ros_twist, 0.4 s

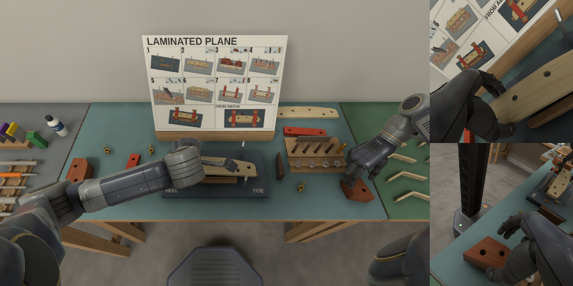R 354 -443 68, -33 -9 -94, -28 96 0, 61, tips 15 9 124, 24 85 126, 7 85 125, -10 40 66, -22 39 60. L 403 72 85, 1 14 -99, -100 0 -1, 52, tips 15 -12 124, 23 -79 126, 6 -78 125, -10 -42 56, -22 -41 51. Base. Head 0 57. Camera 103 -1 667, 54 0 -84, 0 -100 0

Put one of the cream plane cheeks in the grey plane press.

right_twist: {linear: {x: 0.001, y: -0.001, z: -0.010}, angular: {x: 0.00, y: 0.00, z: 0.00}}
right_gripper: {position: 0.062}
right_thumb: {thumb_x: 0.000, thumb_y: 0.000, thumb_z: 0.000}
right_index: {index_x: 0.000, index_y: 0.000, index_z: 0.000}
right_middle: {middle_x: 0.000, middle_y: 0.000, middle_z: 0.000}
right_ring: {ring_x: 0.000, ring_y: 0.000, ring_z: 0.000}
right_little: {little_x: 0.000, little_y: 0.000, little_z: 0.000}
left_twist: {linear: {x: 0.002, y: 0.004, z: -0.002}, angular: {x: 0.00, y: 0.00, z: 0.00}}
left_gripper: {position: 0.037}
left_thumb: {thumb_x: 0.000, thumb_y: 0.000, thumb_z: 0.000}
left_index: {index_x: 0.000, index_y: 0.000, index_z: 0.000}
left_middle: {middle_x: 0.000, middle_y: 0.000, middle_z: 0.000}
left_ring: {ring_x: 0.000, ring_y: 0.000, ring_z: 0.000}
left_little: {little_x: 0.000, little_y: 0.000, little_z: 0.000}
cmd_vel: {linear: {x: 0.000, y: 0.000}, angular: {z: 0.000}}
head: {pan: 0.00, tilt: 0.00}
